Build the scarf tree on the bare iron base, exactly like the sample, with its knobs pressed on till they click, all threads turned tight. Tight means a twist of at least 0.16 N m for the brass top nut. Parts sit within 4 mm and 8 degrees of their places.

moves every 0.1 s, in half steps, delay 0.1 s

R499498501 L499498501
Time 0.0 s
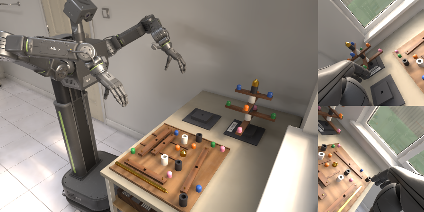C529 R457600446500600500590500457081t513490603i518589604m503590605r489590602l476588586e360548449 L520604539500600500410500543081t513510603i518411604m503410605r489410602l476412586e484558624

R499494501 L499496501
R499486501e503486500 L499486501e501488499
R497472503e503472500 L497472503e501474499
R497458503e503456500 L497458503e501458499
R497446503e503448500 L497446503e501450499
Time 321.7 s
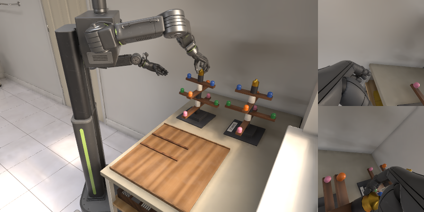C529 R557608547500600500600500498022t494522601i520550604m510563606r492536547l481534543e513535479 L504634606565551443442484420081t513510603i518411604m503410605r489410602l476412586e387611606

R497498497499408501500t520488503i499518501m496507500l501499504
R497498497500392500500t512495502i499509501m496501500r500498505
R494498497501388501500t505501501i499501500m498497500r500499504l500500502
R497500497501388501500m499496499r500500503
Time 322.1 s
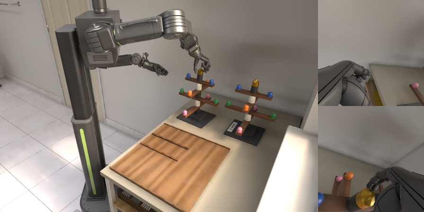C529 R557608547499600498588502548046t513510604i520567605m506570606r492534552l482533547e512535470 L505634606565551443442484420081t513510603i518411604m503410605r489410602l476412586e387611606

R499498499503390500500m499496500r500500502l500500501
R501496501504392499500t500501500r500500502l500500501
R500498500504392502500l500500501
R499498499504388502500l500500501
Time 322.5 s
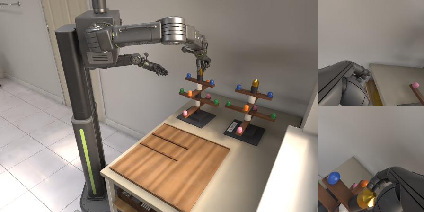C529 R557608547500600498542502591041t512512604i520565605m505566605r492534555l482533548e512545465 L505634606565551443442484420081t513510603i518411604m503410605r489410602l476412586e387611606

R497498500504398502500l501500501e507570537
R496498501506432500500
R494498503
Rl500500501
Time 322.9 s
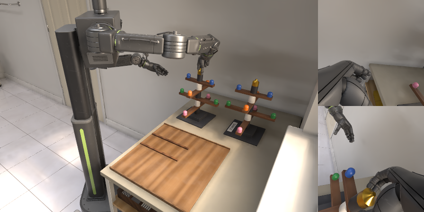C529 R557608547499600500491500600040t512512604i520565605m505566606r492534555l482533549e513554469 L505634606565551443442484420081t513510603i518411604m503410605r489410602l476412586e387612606

hold
hold
hold
hold
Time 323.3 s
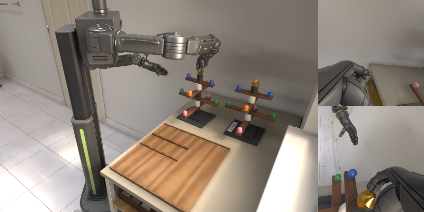C529 R557608547499600500489500599040t512512604i520565605m505566606r492534555l482533550e513554470 L505634606565551443442484420081t513510603i518411604m503410605r489410602l476412586e387612606

R499500499
R499500499
hold
R499500499
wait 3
Rt500504500i500496501m500495500
R497498500499502499500t500510500i500490501m500489500
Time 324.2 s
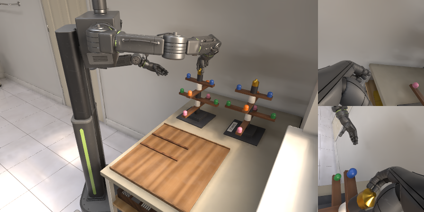C529 R557609547499600500489500599039t512513604i520565605m505565606r492534555l482533550e513554470 L505634606565551443442484420081t513510603i518411604m503410605r489410602l476412586e387612606

Rt500512500i500488500m500488500
R499498499500504500500t501504499i500497499m500497499
Rt502515496i499493498m500494497r500500499l500500498
Rt503528490i498488496m500488494r500500497
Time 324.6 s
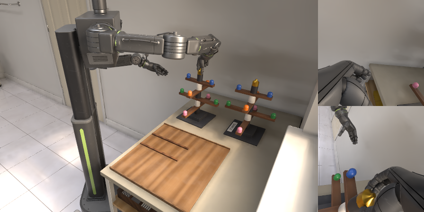C529 R557609547500600500491500600026t512520604i520558605m505557605r492534555l482533550e513554469 L505634606565551443442484420081t513510603i518411604m503410605r489410602l476412586e387612606

Rt504534486i497483495m500484493l501500498
Ri497483494l501500498
Rt505532486i497481494m499483493r500500498
Rr500500498l500500498
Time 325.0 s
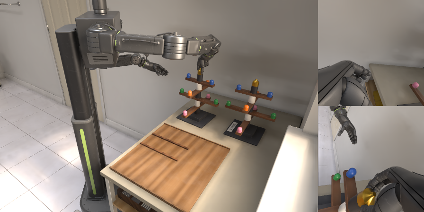C529 R557609547499600500491500600022t512522604i520558605m506557605r492534552l483533547e513554469 L505634606565551443442484420081t513510603i518411604m503410605r489410602l476412586e387612606

Rr500500498l500500498
Rr500500498
R496496498
Rr500500498l500501498
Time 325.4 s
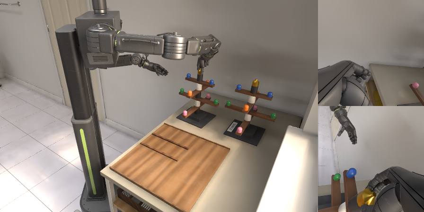C529 R557609547499600500491500600022t512522604i520558605m505556605r492534550l482533545e513554469 L505634606565551443442484420081t513510603i518411604m503410605r489410602l476412586e387612606

hold
hold
Rl502498503
hold
hold
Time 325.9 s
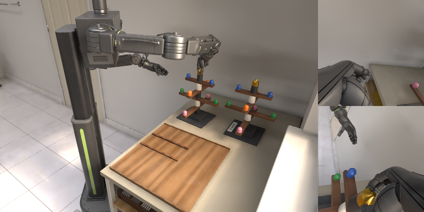C529 R557609547499600500491500600022t512522604i520558605m505556605r492534549l483533545e513554469 L505634606565551443442484420081t513510603i518411604m503410605r489410602l476412586e387612606

Rr499501499l501498503
Rl501498503
Rl501498503
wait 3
R496496498499516499500
R496496498499532499500
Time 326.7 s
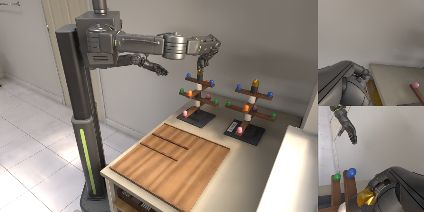C529 R557609547499600500492500600022t512522604i520558605m505556605r491535548l484529550e513554469 L505634606565551443442484420081t513510603i518411604m503410605r489410602l476412586e387612606

R496496498500550500500e497468473
R499496499500560500500
R499496499500566500500
R499496499500566500500e496432498
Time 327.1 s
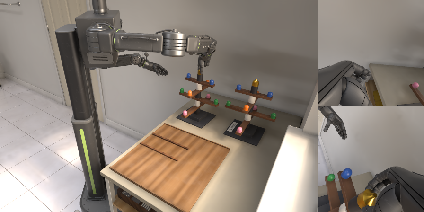C529 R557609547500600499515501599022t507522604i520556605m505557605r491535548l484529550e513550466 L505634606565551443442485420081t513510603i518411604m503410605r489410602l476412586e387611606

R499498499500486500500
R499498499
hold
hold
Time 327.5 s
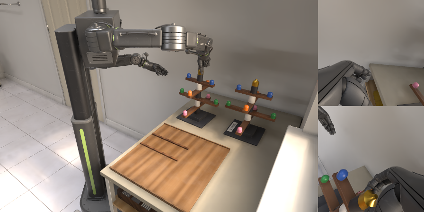C529 R557609547500600499523501597021t504522603i520555605m505557605r491535548l484529550e513547465 L504634606565551443442484420081t513510603i518411604m503410605r489410602l476412586e387611606

hold
R496498498500502500500t508517497i499495499m500495499r500499507l499503500
R496498498500504500500t510532488i498485495m500486494r500499505
R499498499500506500500t513547473i496476490m499477488r500500502l500502498
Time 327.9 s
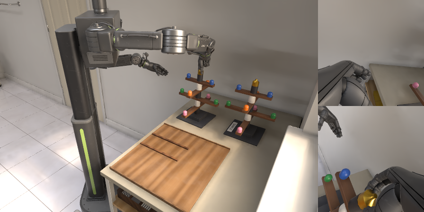C529 R557608547499600500519501598023t506522604i520556606m505557606r492534551l483531550e513548465 L504634606565551443442484420081t513510603i518411604m503410605r489410602l476412586e387611606

R499500499500506500500t514550466i495472487m499473485r500500498
R499498499500508500500t514550466l501500498
R497498500500512500500i490477488m498472484r500500498l500500498
R497498500500518500500i492475488r500500498l500500498
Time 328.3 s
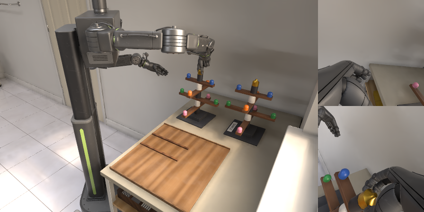C529 R557609547499600500522500597019t504524603i523553605m504558605r492534551l483532548e513547465 L505634606565551443442484420081t513510603i518411604m503410605r489410602l476412586e387611606

R497498497499522499500
R497498497499526499500t520549466r500501498l501501498
R499498499499526499500
R499498499499528501500
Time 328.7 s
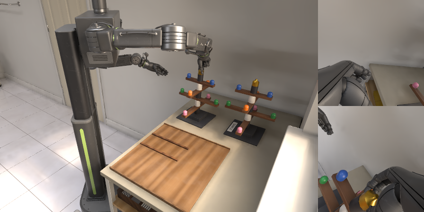C529 R557609547500600500533500594018t500524603i521553605m504558605r492534549l483532546e512545464 L504634606565551443442484420081t513510603i518411604m503410605r489410602l476412586e387611606

R499498499499528501500r500501499l500501499
R499498496499528501500
R499496496499526499500t526549466m499471484
R499496496499522499500
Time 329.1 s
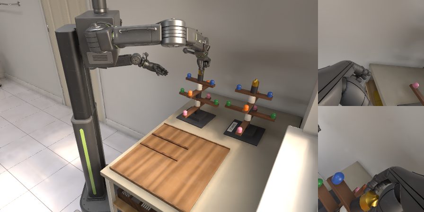C529 R557609548499600500547500588017t496525602i521551605m505558605r492535548l482533544e512541465 L504634606565551443442484420081t513510603i518411604m503410605r489410602l476412586e387611606

R499496496499516499500t528549465m499471483r499501499l500501499
R499496496497512500500
R500496497497510500500t530549465
R500496497497510500500
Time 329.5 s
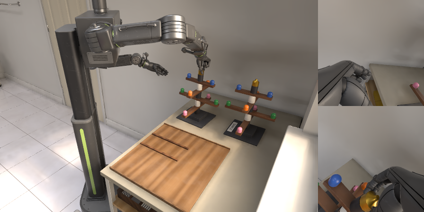C529 R556609548499600501555500583015t495526601i521549604m506558605r491536547l482534544e512538466 L505634606565551443442484420081t513510603i518411604m503410605r489410602l476412586e387611606

R500498497499510499500
R497498497500500500500
hold
Rt531550464i495476487m498468482l500501499
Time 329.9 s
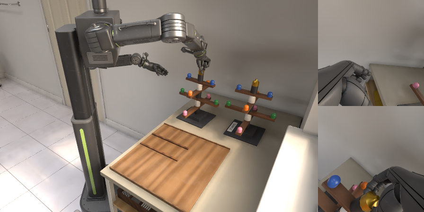C529 R556609548499600501557500582015t494526601i521549604m506558605r491536547l482534543e512537466 L504634606565551443442484420081t513510603i518411604m503410605r489410602l476412586e387611606

hold
R500498497
Rt530549466m498470483
R500498497499496499500t518528491i497488495m498484493
